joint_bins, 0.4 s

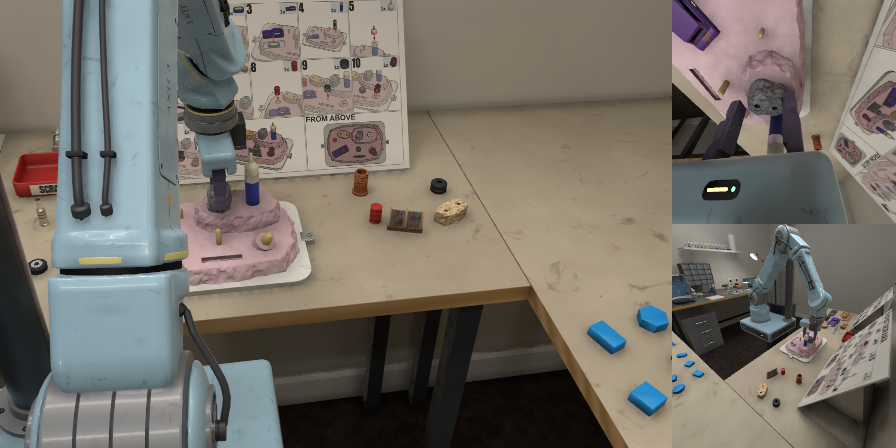R joints -85 36 -6 105 -7 45 61, 139 494 81, 0 0 -100, -7 100 0, 46. Torso joints 506. Camera 134 -321 631, 17 77 -61, 98 -18 4

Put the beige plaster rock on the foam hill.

127 116 126 121 119 151 123 162 128
